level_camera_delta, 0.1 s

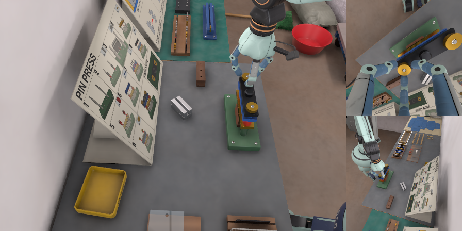R 210 543 582, -1 100 0, -92 0 -39, 35, tips 0 -26 146, 22 13 146, -22 13 146. Base. Camera 689, 0 78 63, 100 0 0

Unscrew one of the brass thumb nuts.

R500500500500555500501t500500500i500500500m500500500
